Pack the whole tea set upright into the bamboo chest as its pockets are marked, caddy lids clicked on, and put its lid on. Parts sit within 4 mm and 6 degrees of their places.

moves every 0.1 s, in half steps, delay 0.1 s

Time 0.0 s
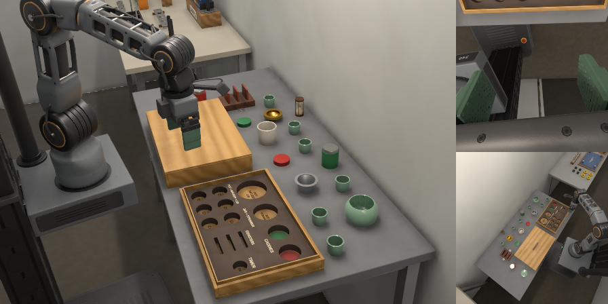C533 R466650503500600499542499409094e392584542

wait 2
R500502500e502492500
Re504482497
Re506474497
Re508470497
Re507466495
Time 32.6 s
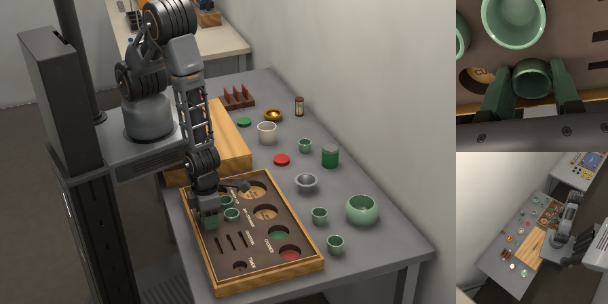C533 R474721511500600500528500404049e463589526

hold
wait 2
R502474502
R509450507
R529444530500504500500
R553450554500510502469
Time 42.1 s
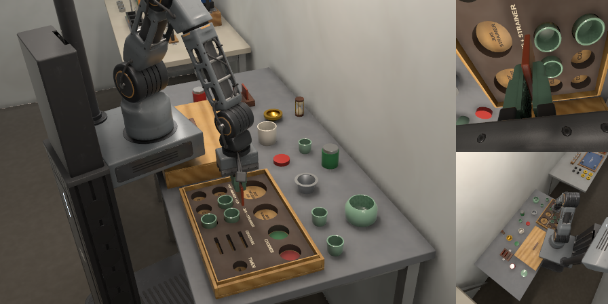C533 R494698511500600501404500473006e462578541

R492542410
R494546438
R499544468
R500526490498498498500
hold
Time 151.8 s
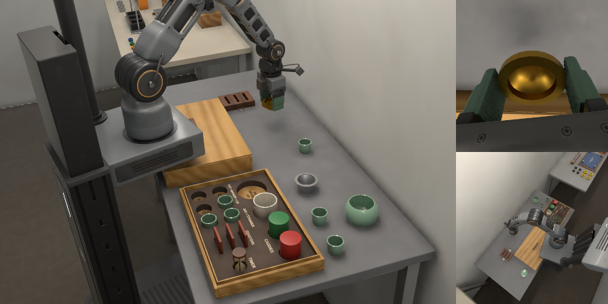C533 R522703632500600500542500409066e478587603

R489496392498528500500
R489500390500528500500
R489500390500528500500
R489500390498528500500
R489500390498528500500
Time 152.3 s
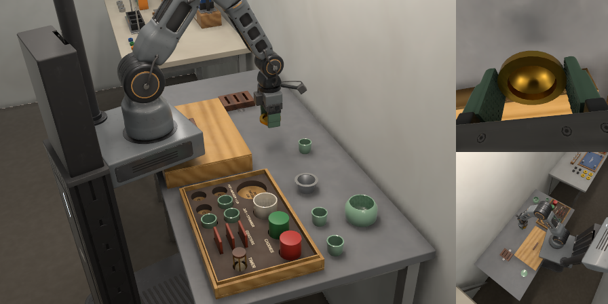C533 R519703606500600501520501402066e477582591

R489500390498528500500
R491500390498528500500
R491500390500528500500
R489500390500528500500
R489500390498528500500
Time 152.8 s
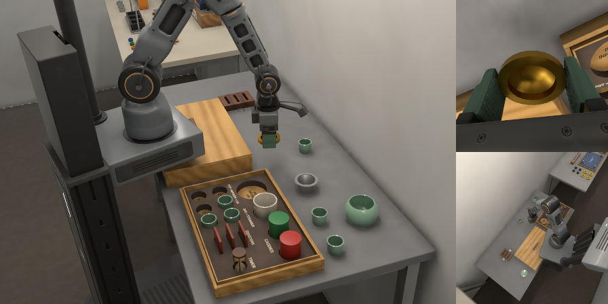C533 R517703576500600501494501400066e476579576

R491500390498528500500
R490500388498528500500
R488502388498528500500
R489502390498528500500
R491504392498526500500
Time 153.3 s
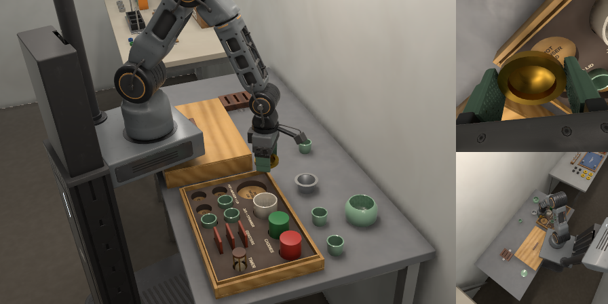C533 R513703544500600500465500406066e474579557

R491508392500524500500
R490512398500520500500
R494514424498512500500
R496516452
R500512476
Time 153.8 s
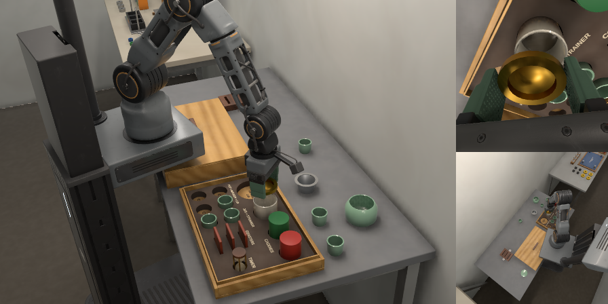C533 R511706522500600500452500412066e474584545

hold
hold
hold
R500500500
R500502500
R500510500
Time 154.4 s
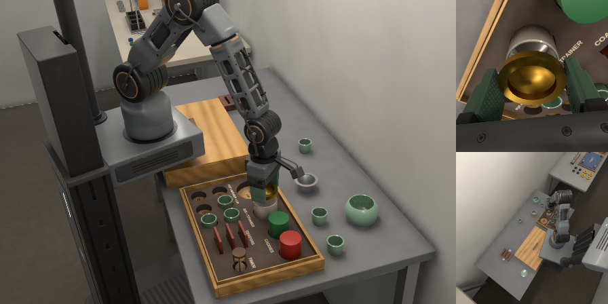C533 R511706521500600500452500412066e474584544

R500520500
R500524500
R500524500
R500518500
R500512500
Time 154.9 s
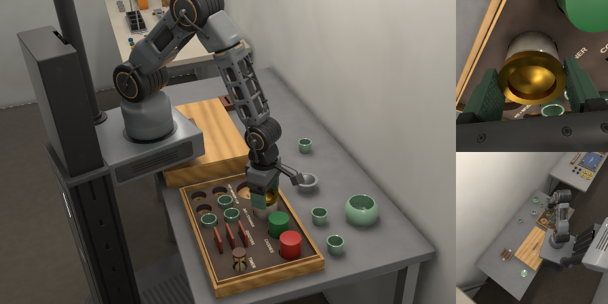C533 R511712521500600500452500412066e477587542

R500506500
hold
hold
R500500500500500500514
hold
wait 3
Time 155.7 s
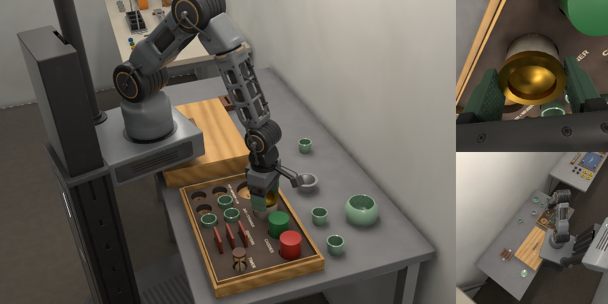C533 R511713521500600500452500412069e478588542

hold
hold
hold
R500478500
R504458499
R520452499
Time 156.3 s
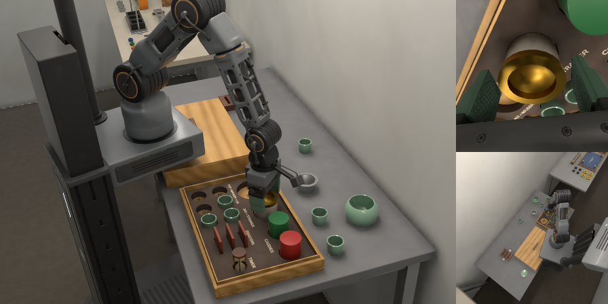C533 R511710521500600500452500412080e476586543

R544460499500498500513
R572472497500496500500
R590486496500494500500
R600494494500492500500
R602500494500492500500
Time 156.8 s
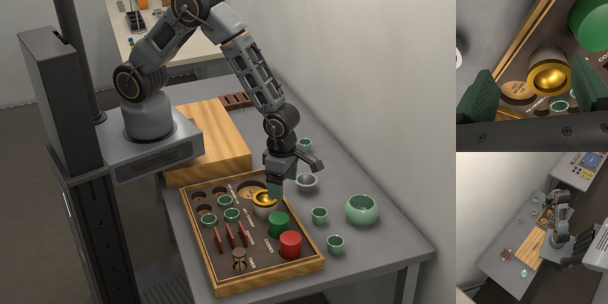C533 R525702520500600500454500411085e479587546

R602500494500492500500
R600502494502492500500
R600506494502492498500
R600512494500492498500
R592520495500492498500
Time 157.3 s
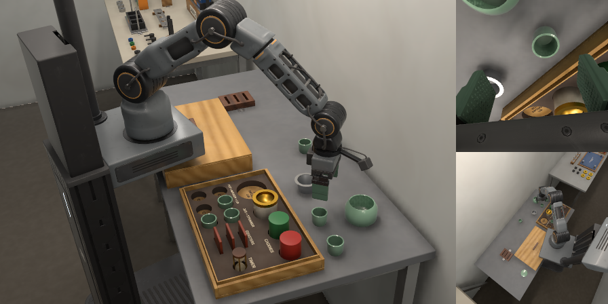C533 R553702519500600500461500408093e492601545

R582528495500492498500
R556532495
R532530497
R512518498
hold
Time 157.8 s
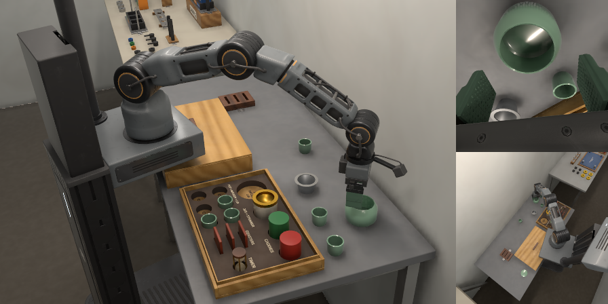C533 R571710518500600500466500406093e501622545

hold
R500500500
R502504500
R510518498
R520532497
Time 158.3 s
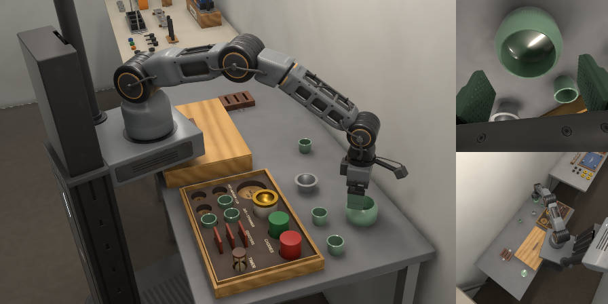C533 R572711518500600500466500406093e502624544

R516546497
R506550499
R500542500
R500530500
R500516500
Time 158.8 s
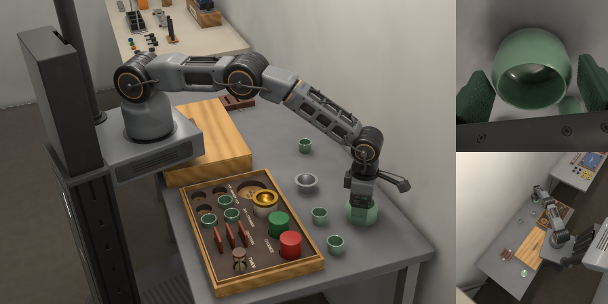C533 R574721517500600500466500406093e503634544

hold
hold
R500500500500500500484
hold
hold
hold
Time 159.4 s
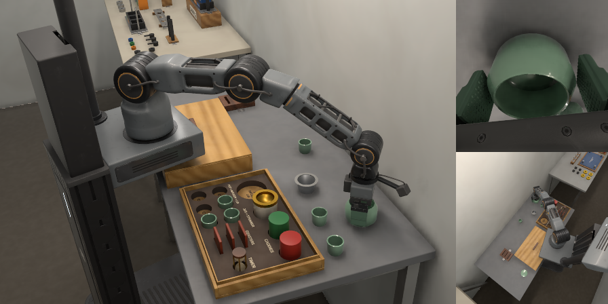C533 R574723517500600500466500406084e504635544

hold
hold
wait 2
R498476500
R494450503
R483424509500502500500
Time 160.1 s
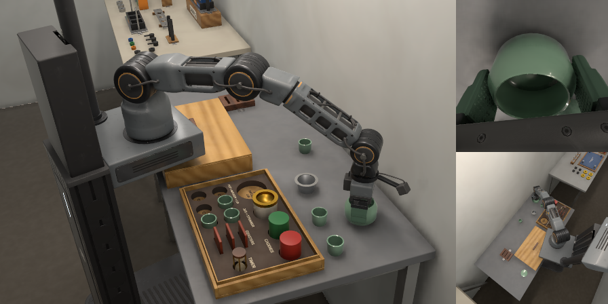C533 R574720517500600500466500406081e503634544

R464416516500504502500
R443420523500504500500
R422434531500506500500
R411456537500506502500
R405472540500506502500
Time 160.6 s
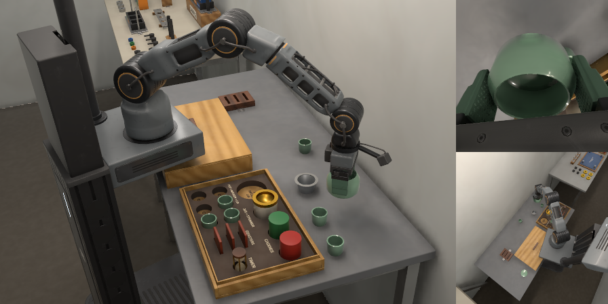C533 R557701524501600500462500408081e493601548

R401484540500506502500
R401490540500506502500
R401496542500506502500
R399498542500504500500
R399500540500506500500
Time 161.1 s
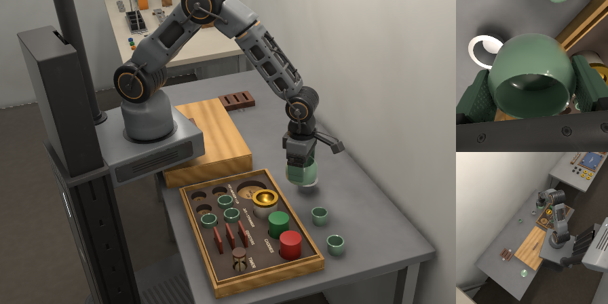C533 R534698534500600500457500410081e482587553

R401500540500506502500
R403506540500506502500
R407516539
R424542530500504500500
R451564520500504500500
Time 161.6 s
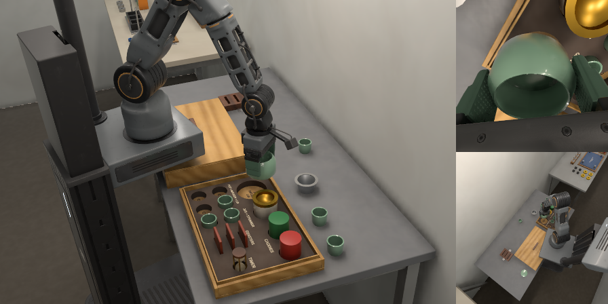C533 R507701544500600500453500412081e471577558

R477564510
R492546503
R498524500
hold
hold
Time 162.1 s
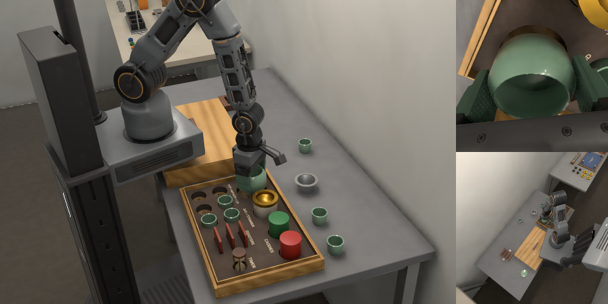C533 R503714546500600500452500412081e479583554

hold
hold
R500512500
R498524500
R498528500
R498528500
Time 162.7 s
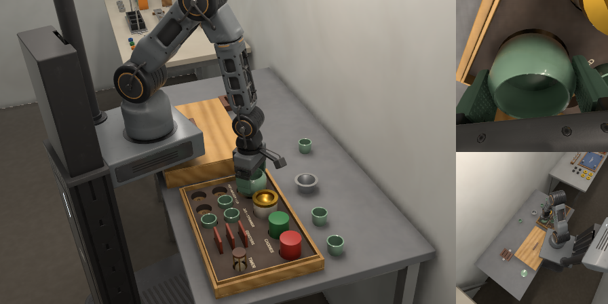C533 R503717546500600500452500412081e480585554

R498522500
R500514500
R500506500
R500502500
hold
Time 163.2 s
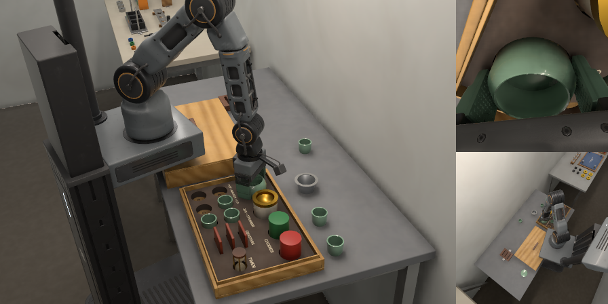C533 R502721546500600500452500412081e484589552

hold
R500500500500500502512
hold
R500500500500500500500
hold
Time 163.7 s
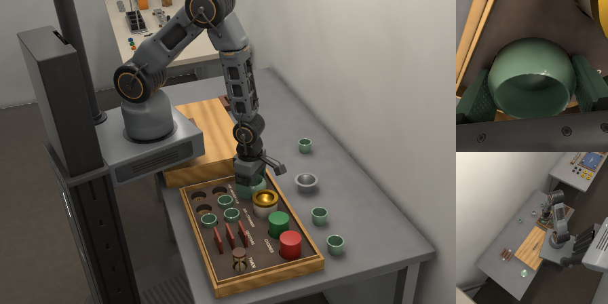C533 R502721546500600500452500412081e484589552

hold
hold
hold
hold
hold
hold
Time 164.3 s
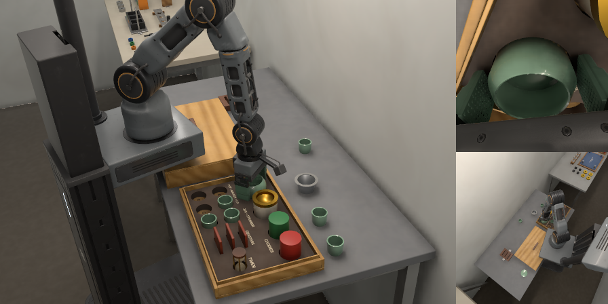C533 R502721546500600500452500412093e484589552

hold
hold
R500476500
R502450500
R508436501
R521438505
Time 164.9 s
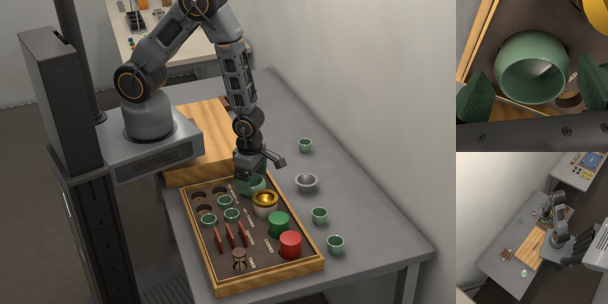C533 R503714546500600500452500412093e481585553

R556454509500494500500
R587474514500490500486
R604490518500488500500
R608502519500486500500
R602518518500486500500
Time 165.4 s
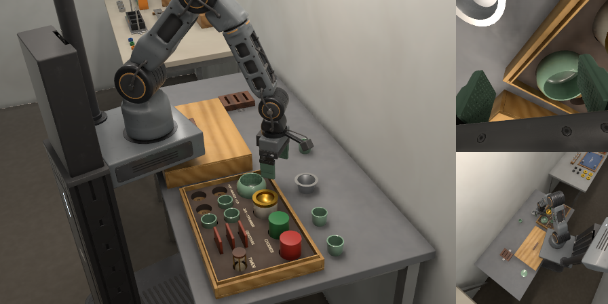C533 R522706549500600500458500409093e479582559

R592532516500488500500
R560540509502492500500
R529540503502496498500
R508524501
R502508500
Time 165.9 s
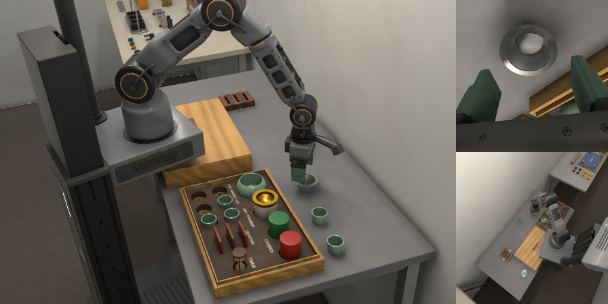C533 R539714552499600500466500406079e492594561

hold
hold
R510516496
R517530495
R514532498
R506524499
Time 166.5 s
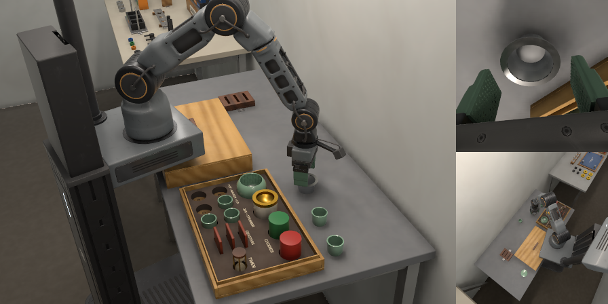C533 R542719552500600500466500406079e495599560

R500514500
hold
hold
R500500500500500500484
hold
hold
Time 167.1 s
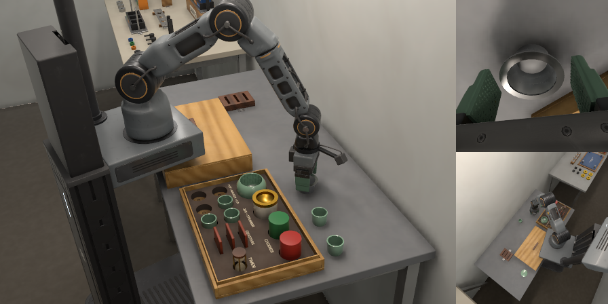C533 R542721552500600500466500406079e496601560

hold
hold
hold
hold
hold
R500476500
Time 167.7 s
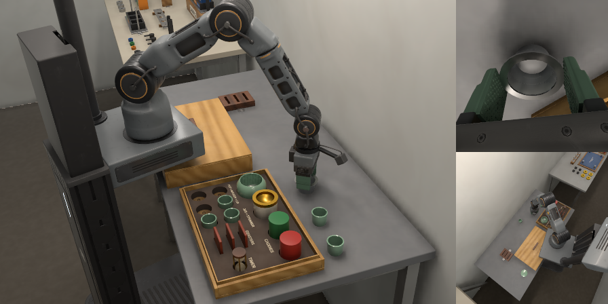C533 R542721552500600500466500406065e496601560

R496450499
R483424497500504500500
R465416496500508500500
R440424493500510500500
R417444489500510500500
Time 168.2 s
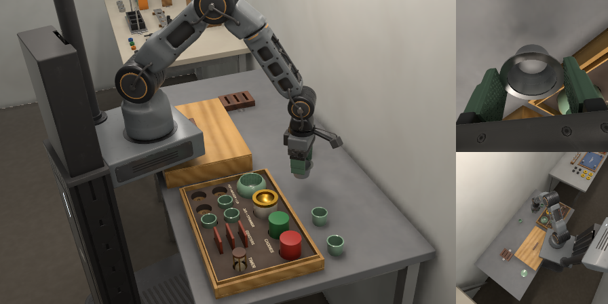C533 R537705551501600500462500407065e488590561

R405468487500510502500
R398488486500510502500
R398502486500510500500
R405508487498510500500
R430516491
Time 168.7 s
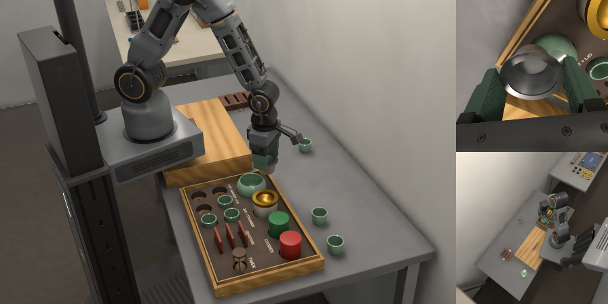C533 R511700547501600500454501411065e472577560

R457520495500502502500
R479514497
hold
R500500500
hold
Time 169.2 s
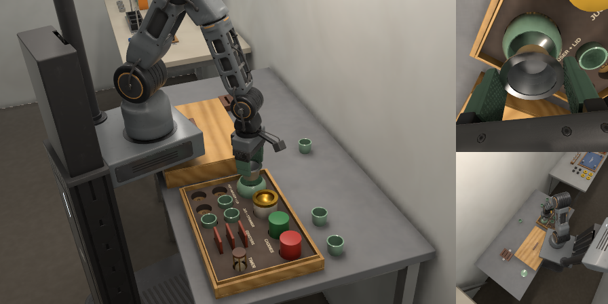C533 R502703546500600500452500412065e469576558

hold
hold
R500512500
R500524500
R500530500
R500528500
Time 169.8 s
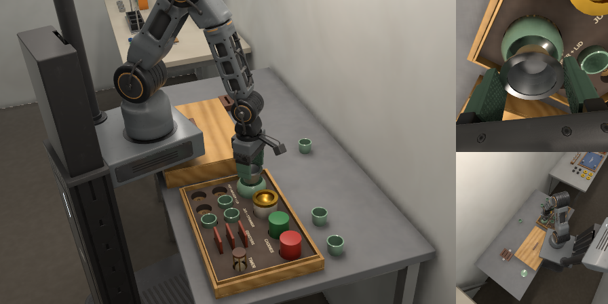C533 R502706546500600500452500412065e472578557

R500528500
R500528500
R500524500
R500516500
hold
